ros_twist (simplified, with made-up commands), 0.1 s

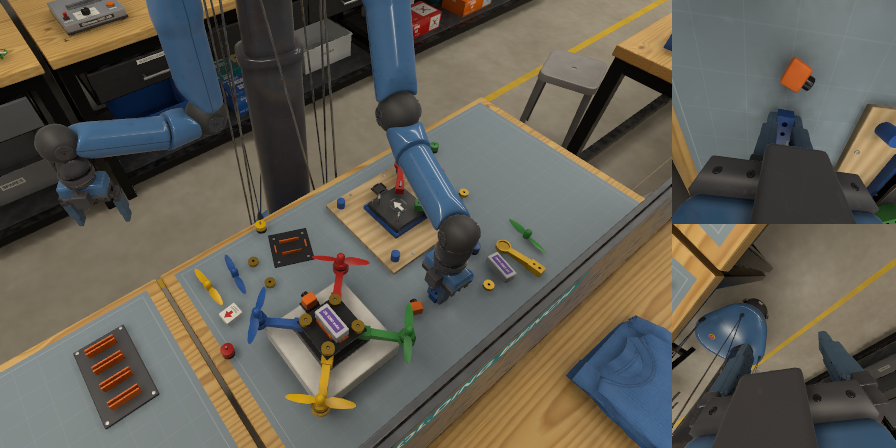R 191 -480 910, 0 0 -100, -17 -98 0, 94. L 567 217 815, 0 0 -100, -96 -29 0, 21. Base. Camera 989 -162 1720, -59 19 -78, 30 95 0

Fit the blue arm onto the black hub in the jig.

right_twist: {linear: {x: 0.000, y: 0.000, z: 0.000}, angular: {x: 0.00, y: 0.00, z: 0.00}}
right_gripper: {position: 0.094}
left_twist: {linear: {x: 0.000, y: 0.000, z: 0.028}, angular: {x: 0.00, y: 0.00, z: 0.00}}
left_gripper: {position: 0.000}
cmd_vel: {linear: {x: 0.000, y: 0.000}, angular: {z: 0.00}}
